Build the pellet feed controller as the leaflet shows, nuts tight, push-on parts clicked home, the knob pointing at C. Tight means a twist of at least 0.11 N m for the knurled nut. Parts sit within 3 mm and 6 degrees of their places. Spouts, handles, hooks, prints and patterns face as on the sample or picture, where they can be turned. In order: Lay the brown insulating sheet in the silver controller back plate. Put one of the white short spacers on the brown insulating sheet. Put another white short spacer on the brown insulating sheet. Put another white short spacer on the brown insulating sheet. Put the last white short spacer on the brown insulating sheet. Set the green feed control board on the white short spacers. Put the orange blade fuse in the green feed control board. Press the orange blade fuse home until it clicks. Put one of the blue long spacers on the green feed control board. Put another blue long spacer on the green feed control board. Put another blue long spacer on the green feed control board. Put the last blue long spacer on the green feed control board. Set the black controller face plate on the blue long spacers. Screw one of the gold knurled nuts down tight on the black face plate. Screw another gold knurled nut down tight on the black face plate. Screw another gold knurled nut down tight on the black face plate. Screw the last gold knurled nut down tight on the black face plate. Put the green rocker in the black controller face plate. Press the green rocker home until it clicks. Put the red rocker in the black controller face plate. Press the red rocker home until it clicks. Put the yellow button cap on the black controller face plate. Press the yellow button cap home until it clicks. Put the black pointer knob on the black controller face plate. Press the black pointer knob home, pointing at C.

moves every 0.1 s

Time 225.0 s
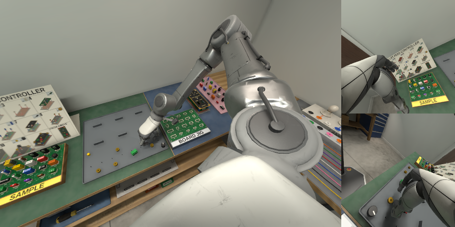C549 R475645327500600500420500440014t516529623i518572624m507547580r489543571e553537366 L351554274500600500563500423104t509510633i525388635m506387635r489387631e355552181 E461548

hold
R502500500
hold
hold
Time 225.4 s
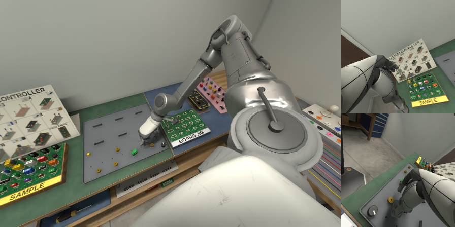C549 R475645327500600500420500440014t516529623i518572624m507547580r489543571e553537366 L351554274500600500563500423104t509510633i525388635m506387635r489387631e355552181 E461548

R501499500
hold
hold
R500509499
R500519499
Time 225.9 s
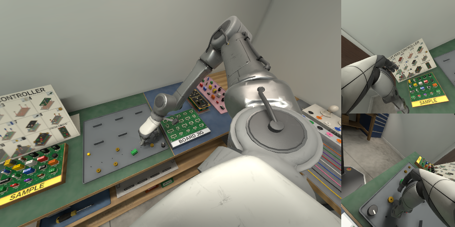C549 R475647328500600500420500440014t516529623i518572624m507547580r489543571e553538366 L351554274500600500563500423104t509510633i525388635m506387635r489387631e355552181 E461548

R500521499
R500517500501500500500
R501512500
R501509499
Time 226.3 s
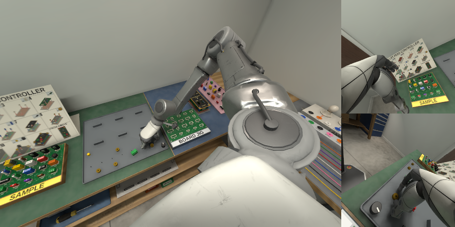C549 R475654328500600500420500440014t516529623i518572624m507547580r489543571e551545367 L351554274500600500563500423104t509510633i525388635m506387635r489387631e355552181 E461548

R501505499
hold
hold
R501499499
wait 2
Rt501504500i500496500
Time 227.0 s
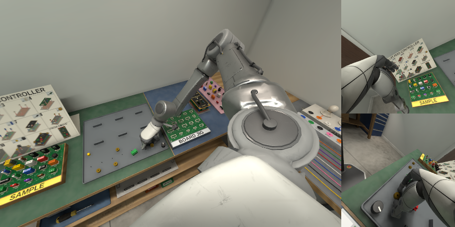C549 R475656328500600500420500440014t516529623i518572624m507547580r489543571e551546367 L351554274500600500563500423104t509510633i525388635m506387635r489387631e355552181 E461548

Rt501506500i500495500
Ri500495500
Rt501506500i501495500
Rt501506500i501495500
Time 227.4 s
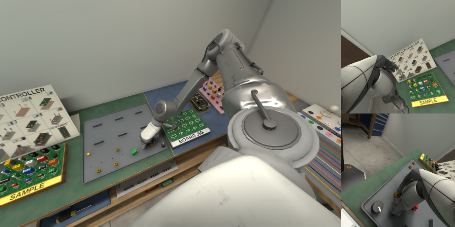C549 R475656328500600500420500440006t517534623i518568624m507547580r489543571e551546367 L351554274500600500563500423104t509510633i525388635m506387635r489387631e355552181 E461548

Rt500501499i500499499
Rt500503498i500496498r500500499
Rt501506497i501493496m500500497r500500497
Rt501508498i502492497
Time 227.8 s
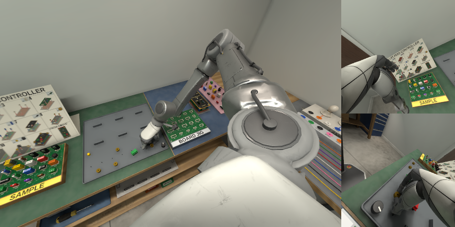C549 R475656328500600500420500440005t517535622i518566624m507547579r489543570e551546367 L351554274500600500563500423104t509510633i525388635m506387635r489387631e355552181 E461548

Rt500508498m500500496r500500497
Rt501508498i501493497m500500497r500500497
Rt500507498m500500497r500500497
Rt500507498m500500497r500500497
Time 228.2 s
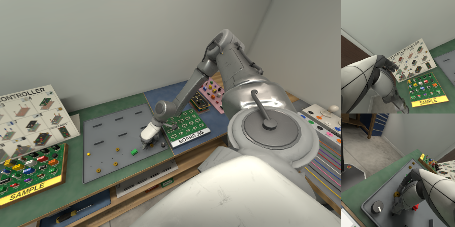C549 R475656328500600500420500440004t517536622i519566623m507547575r489544566e551546367 L351554274500600500563500423104t509510633i525388635m506387635r489387631e355552181 E461548

Rt501507498m500500497r500501497
hold
R501496499t500507498m500500497r500501497
R501492499
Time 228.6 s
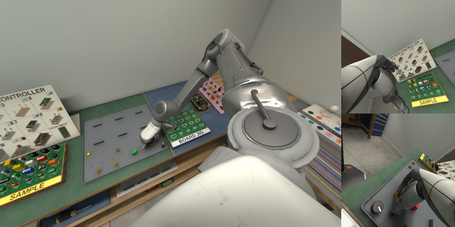C549 R475655328500600500420500440004t517536622i518566623m507547572r489545563e551546367 L351554274500600500563500423104t509510633i525388635m506387635r489387631e355552181 E461548

R501485499t500507498m500500497r500501498
R500478500
R503470502500498500500t500507498m500501498r500502499
R508462506500496500500
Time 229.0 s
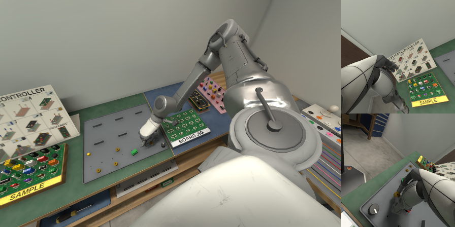C549 R475647328500600501421500439004t517536622i518566623m507547569r489546561e553538366 L351554274500600500563500423104t509510633i525388635m506387635r489387631e355552181 E461548

R518465514500491500500
R530478524500484500500
R538490532499479500500
R542497535499477499500
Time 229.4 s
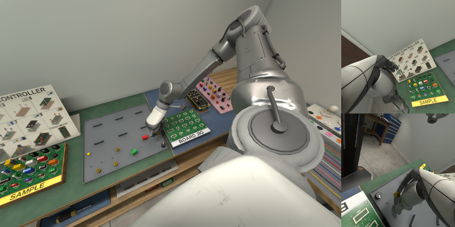C549 R486636337499600500435500424004t517536622i518566623m507548568r489547560e566531363 L351554274500600500563500423104t509510633i525388635m506387635r489387631e355552181 E461548

R542500535500477499500
R541500535500478499500
R541500534500478499500
R541500534500477499500
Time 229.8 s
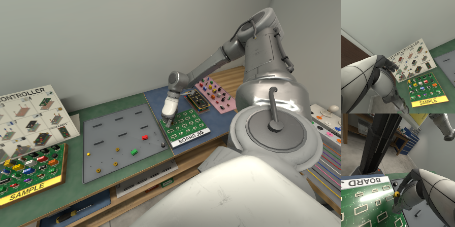C549 R504636352499600500463499407004t517536622i518566623m507548568r489547560e573532360 L351554274500600500563500423104t509510633i525388635m506387635r489387631e355552181 E461548

R542501535501477499500
R541501535501477499500
R541500534500477499500
R541500534500477498500
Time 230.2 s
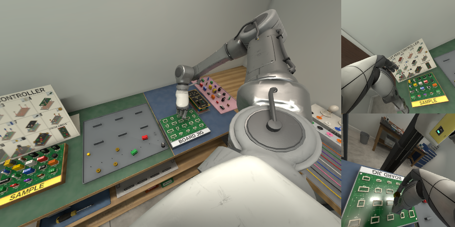C549 R521636367498600499497499400004t517536622i518566623m507548568r489547560e575532360 L351554274500600500563500423104t509510633i525388635m506387635r489387631e355552181 E461548

R541500534501477498500
R542500534501477499500
R540500533501478499500
R537501530501480499500
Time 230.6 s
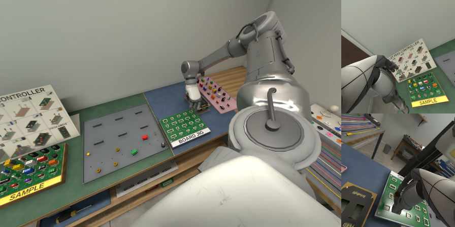C549 R538636382498600499529500404004t517536622i518566623m507548568r489547560e575534360 L351554274500600500563500423104t509510633i525388635m506387635r489387631e355552180 E461548

R530504524501483498500
R522509517501488498500
R513509510501493499500
R505505504
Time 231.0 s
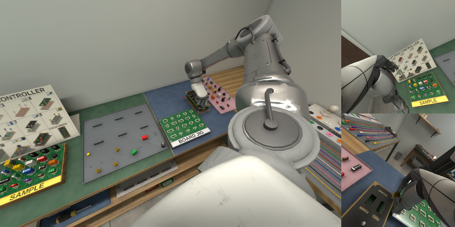C549 R548639390499600499546500411004t517536622i518566623m507548568r489547560e574536360 L351554274500600500563500423104t509510633i525388635m506387635r489387631e355552180 E461548

hold
hold
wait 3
R500499498
hold
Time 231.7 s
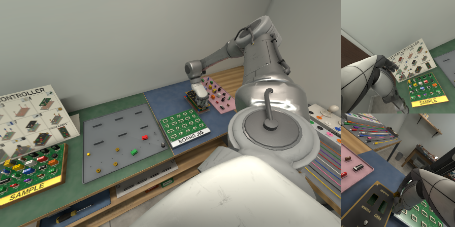C549 R548640390500600500547500411004t517536622i518566623m507548568r489547560e573536361 L351554274500600500563500423104t509510633i525388635m506387635r489387631e355552180 E461548

hold
hold
R500502499500499500500
R500505500
R500505500
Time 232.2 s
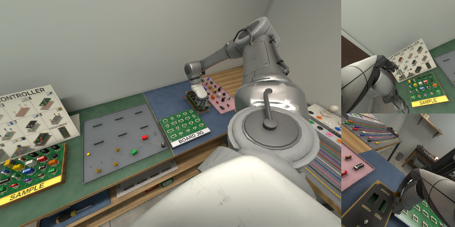C549 R548641390500600500547500412004t517536622i518566623m507548568r489547560e573537361 L351554274500600500563500423104t509510633i525388635m506387635r489387631e355552180 E461548

R500504499
R501503498
R502501498
R501500498
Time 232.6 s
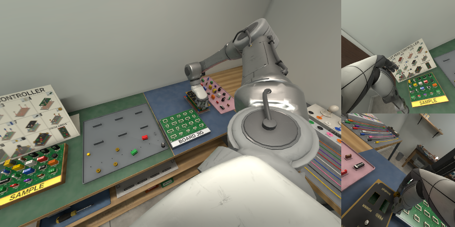C549 R548643390500600500547500412004t517536622i518566623m507548568r489547560e573538361 L351554274500600500563500423104t509510633i525388635m506387635r489387631e355552180 E461548

R500500497
R499500498
R499500499
R499499500
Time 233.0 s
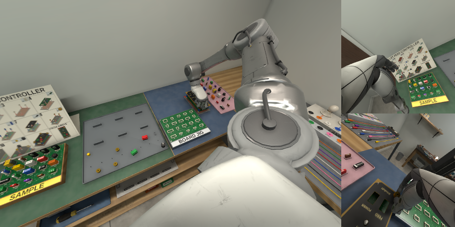C549 R548643390500600500547500412004t517536622i518566623m507548568r489547560e573538361 L351554274500600500563500423104t509510633i525388635m506387635r489387631e355552180 E461548

R500499500
R501500499
R501502499
hold
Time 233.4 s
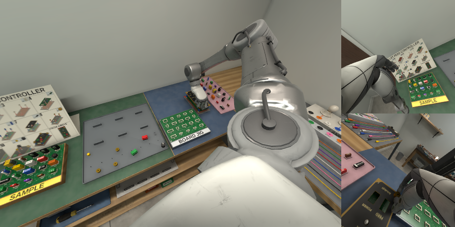C549 R548644390500600500547500412004t517536622i518566623m507548568r489547560e572539361 L351554274500600500563500423104t509510633i525388635m506387635r489387631e355552181 E461548

hold
R501499499
hold
Rt501509497i502492496m500501500
Rt501510497i502490496e503509500
Rt501510497e509515498
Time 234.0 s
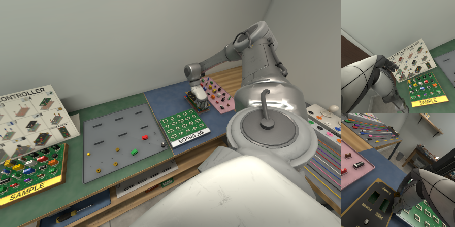C549 R548644390500600500547500412005t517537622i519566623m507549568r489547560e573540361 L351554274500600500563500423104t509510633i525388635m506387635r489387631e355552181 E461548

Rt501510497e511518497
R501500499t501510497e510518497
Re508520497
Re508520497 Le500501503
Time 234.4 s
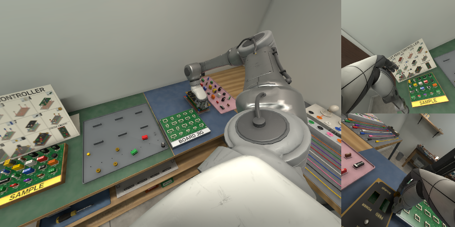C549 R548643390500600500547500412004t517537622i519566623m507549568r489547560e578545360 L351554274500600500563500423104t509510633i525388635m506387635r489387631e355552181 E461548

Re510524496 Le500502503
Re508522496
Re505519497
Re506523496
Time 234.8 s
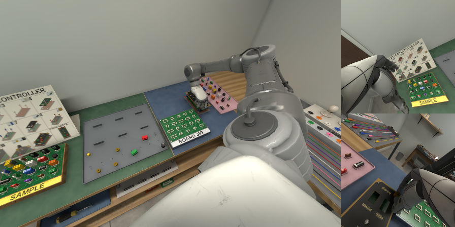C549 R548644390500600500547500412004t517537622i519566623m507549568r489547560e583554357 L351554274500600500563500423104t509510633i525388635m506387635r489387631e355553181 E461548

Re505523496
Re504522496
R500499499500508500500e503520496
R501499500500529500500
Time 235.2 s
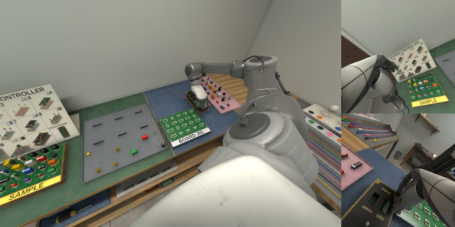C549 R548643390500600500538500408004t517537622i519566623m507549568r489547560e586562355 L351553274500600500563500423104t509510633i525388635m506387635r489387631e355553181 E461548

R501500501500547500500
R501500501500555500500
R502499501500556500500
R502499500500555501500
